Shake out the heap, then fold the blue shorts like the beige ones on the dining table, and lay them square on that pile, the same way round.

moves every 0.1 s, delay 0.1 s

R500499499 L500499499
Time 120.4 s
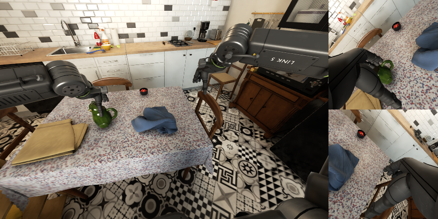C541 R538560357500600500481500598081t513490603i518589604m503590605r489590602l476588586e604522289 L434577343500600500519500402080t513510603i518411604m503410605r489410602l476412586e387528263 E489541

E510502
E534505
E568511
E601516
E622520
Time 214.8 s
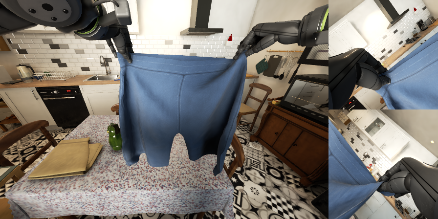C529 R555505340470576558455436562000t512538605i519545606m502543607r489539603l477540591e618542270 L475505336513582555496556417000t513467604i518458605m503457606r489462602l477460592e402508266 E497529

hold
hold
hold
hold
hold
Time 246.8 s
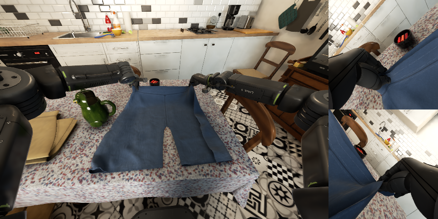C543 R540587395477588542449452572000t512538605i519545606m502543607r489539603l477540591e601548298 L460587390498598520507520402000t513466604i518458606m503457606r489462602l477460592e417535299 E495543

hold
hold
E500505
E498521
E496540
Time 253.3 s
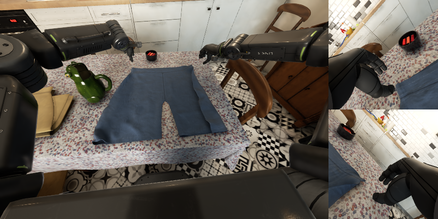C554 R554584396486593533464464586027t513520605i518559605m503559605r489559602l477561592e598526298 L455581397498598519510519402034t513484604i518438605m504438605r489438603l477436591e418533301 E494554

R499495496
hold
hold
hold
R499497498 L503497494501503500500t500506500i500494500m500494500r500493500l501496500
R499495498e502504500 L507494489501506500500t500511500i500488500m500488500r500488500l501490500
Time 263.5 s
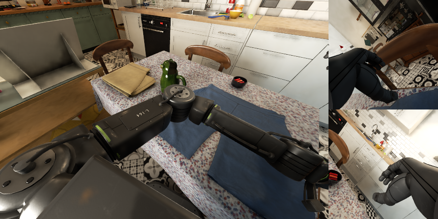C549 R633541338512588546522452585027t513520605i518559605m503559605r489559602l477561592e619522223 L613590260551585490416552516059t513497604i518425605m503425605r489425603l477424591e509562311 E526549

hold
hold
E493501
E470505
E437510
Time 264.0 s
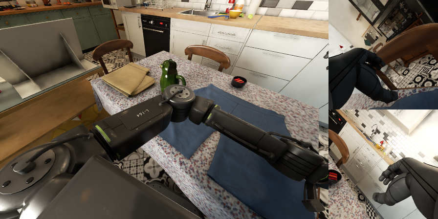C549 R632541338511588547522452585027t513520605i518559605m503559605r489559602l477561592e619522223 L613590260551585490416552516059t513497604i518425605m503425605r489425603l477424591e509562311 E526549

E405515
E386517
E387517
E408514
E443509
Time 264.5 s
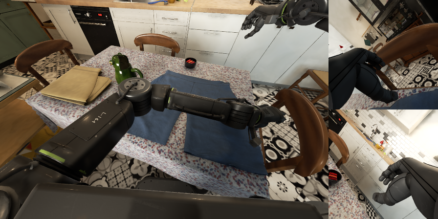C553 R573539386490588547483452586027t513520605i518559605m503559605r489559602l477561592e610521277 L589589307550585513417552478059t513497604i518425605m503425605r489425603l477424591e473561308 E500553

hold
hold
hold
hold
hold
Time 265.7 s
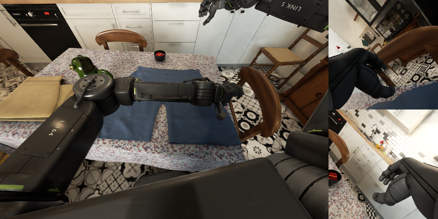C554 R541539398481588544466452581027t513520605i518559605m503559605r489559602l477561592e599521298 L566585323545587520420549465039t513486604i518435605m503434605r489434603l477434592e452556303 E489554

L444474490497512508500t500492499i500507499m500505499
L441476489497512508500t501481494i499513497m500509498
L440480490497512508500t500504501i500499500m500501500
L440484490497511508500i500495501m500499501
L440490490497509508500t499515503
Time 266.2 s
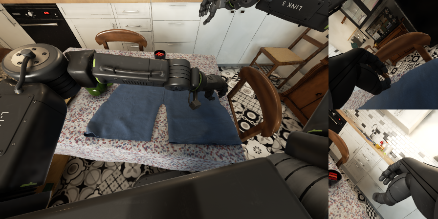C554 R542539398481588544466452581027t513520605i518559605m503559605r489559602l477561592e600521298 L545576319538592511412540476013t514469601i517446603m504441604r489437603l477435591e434536301 E489554

L439494490498507508500
L438497490498506507500
L437499490498505507500
L437500489499504507500e449511476
L436500490499504508500e451510473
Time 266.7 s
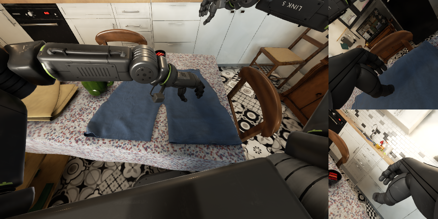C554 R542539398481588544466452581027t513520605i518559605m503559605r489559602l477561592e600521298 L522573316530595506406531484033t513484604i517438605m503438605r489437603l477435591e414533294 E489554

L435500490499504508500e453509470
L435500490498504508500
L435500491499504507500
L435500491499504507500
L435500492499504507500e464510463
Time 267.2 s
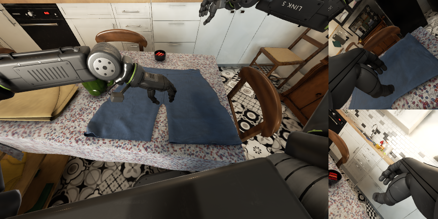C554 R542539398481588544466452581027t513520605i518559605m503559605r489559602l477561592e600521298 L497574313522598504403522488033t513484604i517438605m503438605r489437603l477435591e396537283 E489554

L435500492498504507500e467508462
L436500493498504508500
L437499493499503508500
L438500494499503508500
L438500494499503507500e480505465
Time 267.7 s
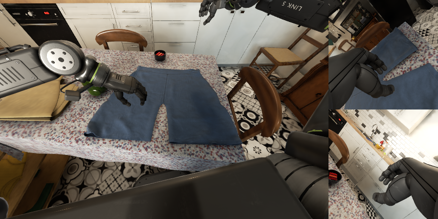C554 R542539398481588544466452581027t513520605i518559605m503559605r489559602l477561592e600521298 L472574310513599502401513492033t513484604i517438605m503438605r489437603l477435591e383541268 E489554

L439502495499504507500e483500466
L440505496499504506500
L442513497499504505500
L444521497499503504500
L447529497499503504500
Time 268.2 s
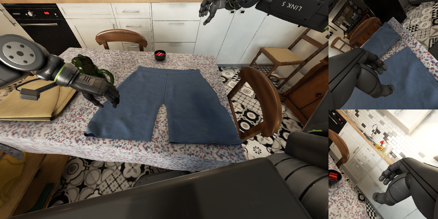C554 R542539398481588544466452581027t513520605i518559605m503559605r489559602l477561592e600521298 L449575309505600501400505497033t513484604i517438605m503438605r489437603l477435591e376542255 E489554

L452531498500503504500
L461528498
L470522499500502503500
L481514499
hold
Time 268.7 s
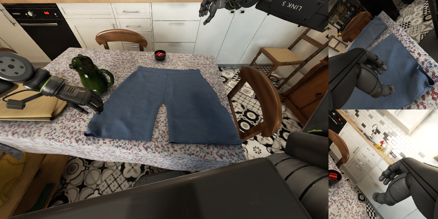C554 R542539398481588544466452581027t513520605i518559605m503559605r489559602l477561592e600521298 L432585308502600500400502500033t513484604i517438605m503438605r489437603l477435591e373547246 E489554

hold
hold
L500500499
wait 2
R498499499499500502500
R492499498498499506500
R482498496495499512500
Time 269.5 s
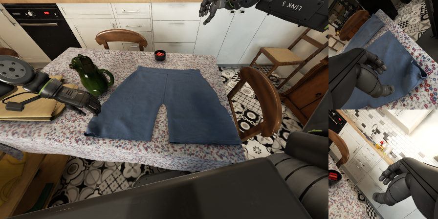C554 R542539398481588544466452581027t513520605i518559605m503559605r489559602l477561592e600521298 L429588308500600500400500501033t513484604i517438605m503438605r489437603l477435591e372548245 E489554

R471496494492498519500e492498506
R460493491488498527500e489497509
R450489489484498535500e486496510
R442484487479499543500e484498513
R435478486473499550500e480499516
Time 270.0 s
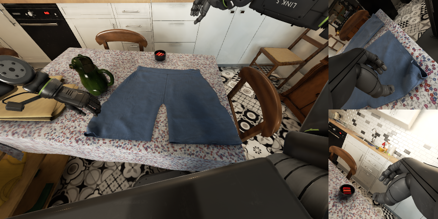C554 R530537396457584533477454586027t513520605i518559605m503559605r489559602l477561592e597520300 L429588308500600500400500501033t513484604i517438605m503438605r489437603l477435591e373548245 E489554

R432472486468500556500e478500517
R432467488462501561500e475500518
R434463492457503566500e472502520
R439462497451504569500e470503520
R446464503444506571500e468505521
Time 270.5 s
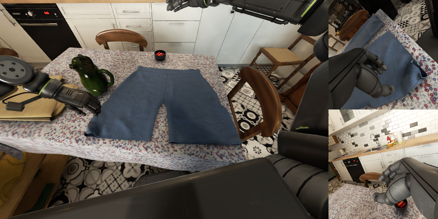C554 R502525390409540506501488599027t513520605i518559605m504559605r489559602l477561592e589519306 L429588308500600500400500501033t513484604i517438605m503438605r489437603l477435591e373548245 E489554

R455469512438508572500e466507520
R464478521432511574500e465509520
R473491530427514576500e463510519
R484506538422518578500e462511518
R497522544418523580500e462513517
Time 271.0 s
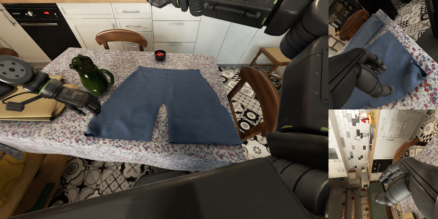C554 R484511396415453522485563577027t513520605i518559605m504559605r489559602l477561592e576521314 L429588308500600500400500501033t513484604i517438605m503438605r489437603l477435591e373548245 E489554

R507538543416528581500e464514515
R510555534415532579500e465514513
R506571518416535574500e466514511
R497580500418535568500e467514509
R487582482421534561500e469514508
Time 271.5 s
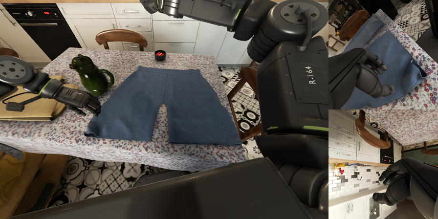C554 R487526414493471595422561513027t513520605i518559605m504559605r489559602l477561592e563526320 L429588308500600500400500501033t513484604i517438605m503438605r489437603l477435591e373548245 E489554

R479577466425533553500e471513506
R474567455430530544500e474513505
R471555450436526536500e475512504
R471543449444522529500e479511503
R474532452452519522500e482510502
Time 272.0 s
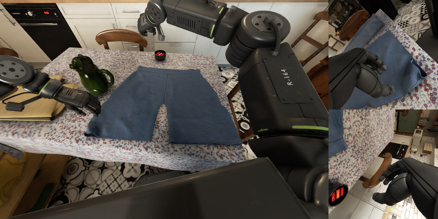C554 R481558402519570569402507520027t513520605i518559605m504559605r489559602l477561592e553531322 L429588308500600500400500501033t513484604i517438605m503438605r489437603l477435591e373548245 E489554

R479521459461515517500e486509502
R484514468471510511500e488507501
R490507479481506507500
R495503488
hold
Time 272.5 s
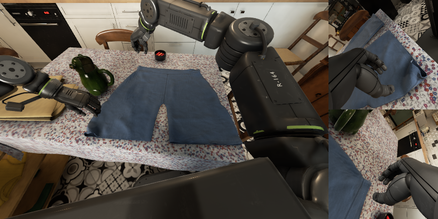C554 R472568386509597522407500538027t513520605i518559605m504559605r489559602l477561592e548533323 L429588308500600500400500501033t513484604i517438605m503438605r489437603l477435591e373548245 E489554

hold
hold
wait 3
R503499499
hold
hold
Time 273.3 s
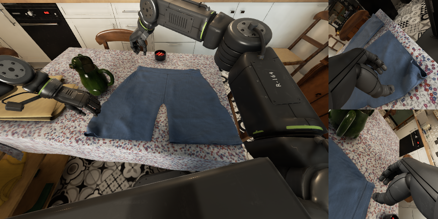C554 R472568385508598518408500538027t513520605i518559605m504559605r489559602l477561592e547534323 L429587308500600500400500501033t513484604i517438605m503438605r489437603l477435591e373548245 E489554

hold
hold
R499505500t500497500i500503500m500503500r500503500l500503500 L501501499
R495511501 L501504499
R491520503m500503500r500503500l500503500 L502508499
R487527504 L502511499
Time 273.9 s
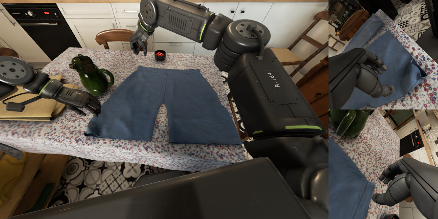C554 R471570385508598518408500538031t513517605i518561605m503561605r489562602l477564592e547534323 L429588308500600500400500501033t513484604i517438605m503438605r489437603l477435591e373548245 E489554

R486534505 L502514499
R484540504 L502515499e501501502
R486543504500501501500 L502516499
R487544503 L503516499
R490543502 L503516499
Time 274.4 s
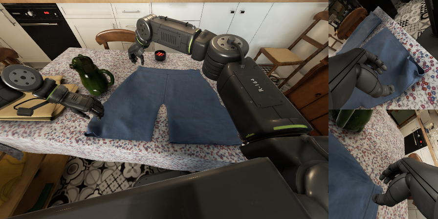C554 R465585387508598518408500539033t512517605i518562605m503562605r489563602l477564592e541542323 L430594308500600500400500501033t513484604i517438605m503438605r489437603l477435591e373549245 E489554

R492540502 L502515499
R495533501 L502512499
R496526500 L501509499
R499516500
hold
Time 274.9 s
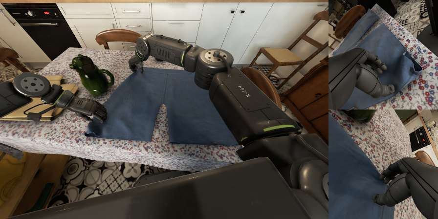C554 R462599388508598518408500539033t512517605i518562605m503562605r489563602l477564592e536550323 L430600308500600500400500501033t513484604i517438605m503438605r489437603l477435591e373551245 E489554

hold
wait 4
L502500500
hold
hold
hold
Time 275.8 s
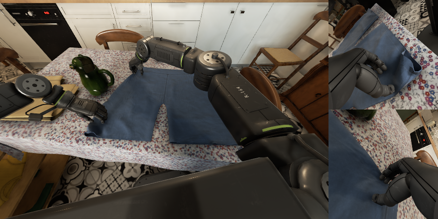C554 R462600388508598518408500539033t512517605i518562605m503562605r489563602l477564592e536552323 L430600308500600500400500501033t513484604i517438605m503438605r489437603l477435591e373551246 E489554

hold
R501500499 L501500499
R501501499 L501501499
L501502499
R501501499 L501503499
L501503500
R501501499 L501503500
Ri500501500 L501503500
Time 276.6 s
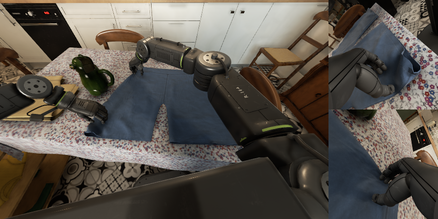C554 R462601389507598518408500539033t512517605i518562605m503562605r489563602l477564592e535552323 L430601308500600500400500501033t513484604i517438605m503438605r489437603l477435591e373551246 E489554

hold
R501502500 L501502499
hold
Li500499501m500499501
Lt500499501
Li500498501m500498501
hold
L501502500t500499500
R502502499i501502500 Li501498500
hold
